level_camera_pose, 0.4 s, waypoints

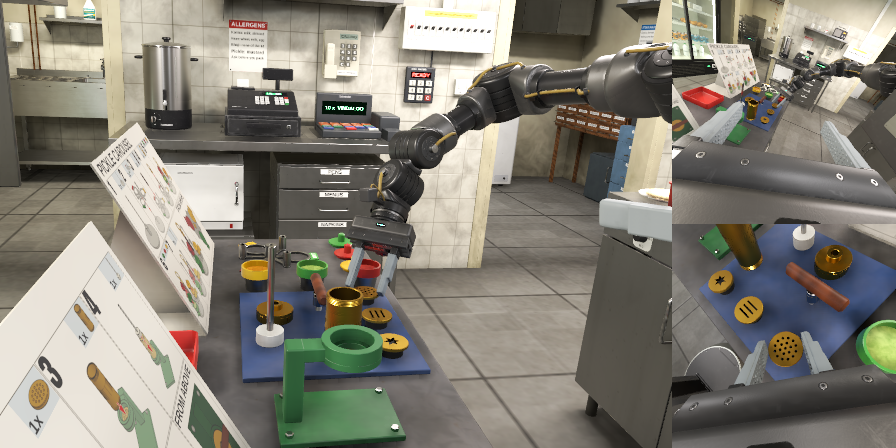R 73 392 941, -28 73 -62, -91 0 40, 47. L 267 102 436, -37 15 92, 92 -8 39, 110. Camera 431, 2 29 96, 100 -5 0
R518598485472573438409500540047 L567525359463515592592492539110

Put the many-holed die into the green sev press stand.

R520585481470573439410500544037
